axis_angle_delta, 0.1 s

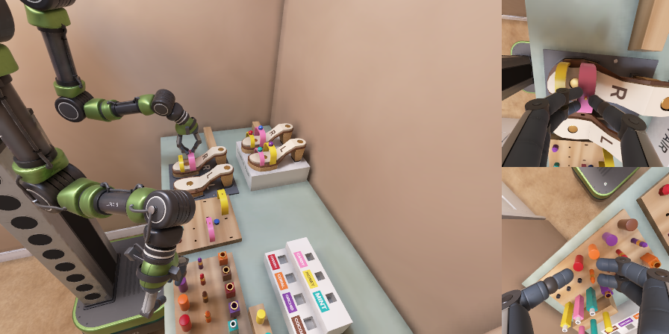R 302 -473 948, 0 1 -100, 58 81 0, 28, tips 0 -24 129, 12 22 130, -12 22 131. L 409 121 922, 0 0 -100, 100 -1 0, 8, tips 0 13 146, 12 -12 146, -12 -13 147. Base. Camera 389 -747 1539, 25 72 -64, 96 -29 5

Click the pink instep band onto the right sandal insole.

right position: 0.0 0.0 0.0; thumb: 0.0 0.0 0.0; index: 0.0 0.0 0.0; middle: 0.0 0.0 0.0
left position: 0.0 0.0 0.0; gripper: 0.0; thumb: 0.0 -1.6 -0.8; index: 0.0 0.8 -0.5; middle: 0.0 1.2 -0.6
base: 0.0 0.0 0.0
